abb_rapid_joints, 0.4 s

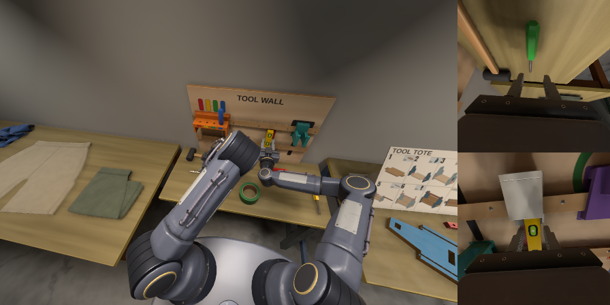R joints 29 83 49 100 -14 -75 113, 665 -97 953, 100 -1 1, 1 100 0, 41. L joints -41 74 -54 90 -4 43 -75, 514 245 850, 0 58 -82, -100 1 0, 41. Torso joints 537. Base. Camera 51 12 1547, 64 11 -76, 17 -99 0
T_ROB_R: MoveAbsJ [29.1,83.0,49.3,100.3,-14.5,-74.9,113.2], vmax, fine, tool0;
T_ROB_R: g_MoveTo 40.8;
T_ROB_L: MoveAbsJ [-41.3,73.6,-53.8,89.5,-4.1,43.3,-74.8], vmax, fine, tool0;
T_ROB_L: g_MoveTo 41.2;
Set_torso [536.8];
Set_base [0.0,0.0,0.0];

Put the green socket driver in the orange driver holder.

T_ROB_R: MoveAbsJ [30.3,82.9,48.9,104.9,-15.1,-78.6,112.7], vmax, fine, tool0;
T_ROB_L: MoveAbsJ [-43.8,75.9,-51.9,85.6,-3.3,47.9,-71.4], vmax, fine, tool0;
Set_base [-0.2,-0.1,0.0];
